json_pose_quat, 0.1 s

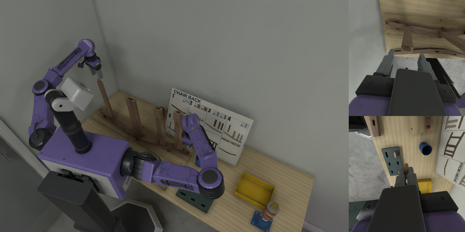R 337 -385 325, -1 0 -100, 98 -22 -1, 9. L 624 296 458, 0 0 -100, -39 -92 0, 58. Base. Camera -341 -524 1381, 62 20 -76, 28 -96 -3
{"right": {"position": [0.337, -0.385, 0.325], "rotation": [0.001, -0.780, -0.626, 0.005], "gripper": 0.009}, "left": {"position": [0.624, 0.296, 0.458], "rotation": [0.000, 0.980, -0.201, 0.002], "gripper": 0.058}, "base": [0.000, 0.000, 0.000]}

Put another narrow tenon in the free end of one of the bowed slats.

{"right": {"position": [0.378, -0.354, 0.384], "rotation": [0.006, -0.766, -0.643, 0.007], "gripper": 0.000}, "left": {"rotation": [0.001, 0.980, -0.201, 0.001]}}
